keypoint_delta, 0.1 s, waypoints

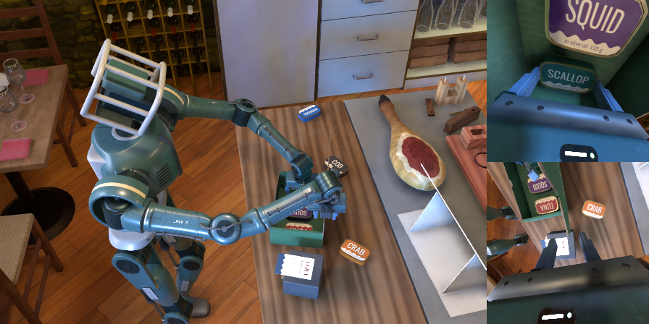R 168 1260 973, 3 97 25, 99 1 -14, 44. L 127 1503 1271, 5 97 22, -99 1 17, 98. Base. Camera 2381, -5 72 69, 100 7 0

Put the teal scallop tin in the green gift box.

R501500500500500499500500499 L501502500490499503506501498 B500500500
